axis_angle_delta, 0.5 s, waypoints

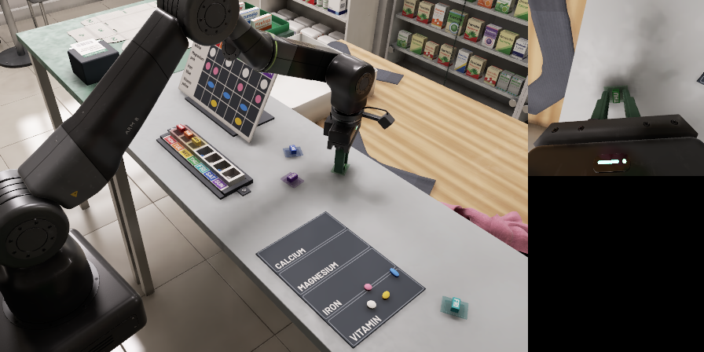R 706 -144 20, 0 0 -100, -92 -38 0, 25. Base. Camera -50 -661 729, 54 55 -64, 71 -70 -1

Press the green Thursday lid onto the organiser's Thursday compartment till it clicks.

position: 0.0 0.0 0.4; rotation: 0.64 0.74 -0.22 0.1; gripper: 0.0
base: 0.0 0.0 0.0
